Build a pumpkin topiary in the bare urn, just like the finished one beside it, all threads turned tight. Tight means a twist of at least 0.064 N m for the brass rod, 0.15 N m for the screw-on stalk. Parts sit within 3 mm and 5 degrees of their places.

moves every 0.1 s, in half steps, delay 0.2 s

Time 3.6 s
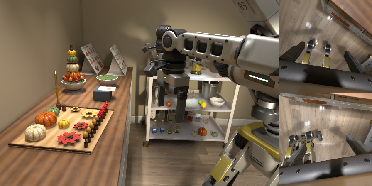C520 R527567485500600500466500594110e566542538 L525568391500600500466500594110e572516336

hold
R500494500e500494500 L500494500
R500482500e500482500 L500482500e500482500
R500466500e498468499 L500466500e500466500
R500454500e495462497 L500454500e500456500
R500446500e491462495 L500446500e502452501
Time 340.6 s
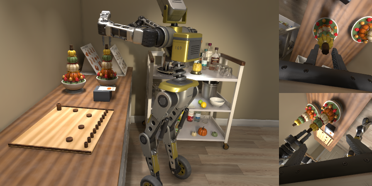C520 R477535687456565438565571528110e562525691 L437544642500600500404500473036e445509572

L540482447e488480445
L530488460e494478455
L522492471
L512496484
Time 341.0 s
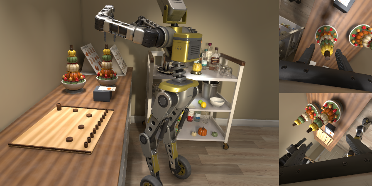C520 R477534687456565438565571528110e562525691 L446538630500600500404500472057e442503560

hold
L501500498500500500503
hold
hold
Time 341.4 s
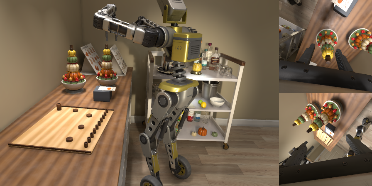C520 R477535687456565438565571528110e562525691 L448537627500600500404500472057e442503558

hold
hold
hold
hold
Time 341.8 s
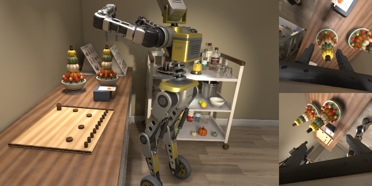C520 R477535687456565438565571528110e562525691 L448537627500600500404500472060e442503558

hold
hold
hold
hold
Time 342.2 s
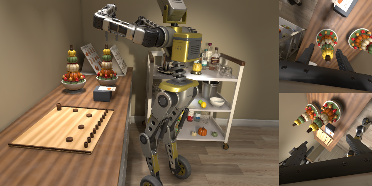C520 R477534687456565438565571528110e562525691 L448537627500600500404500472060e442503558

hold
hold
hold
hold
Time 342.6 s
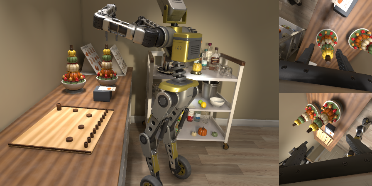C520 R477534687456565438565571528110e562525691 L448537627500600500404500472060e442503558

done
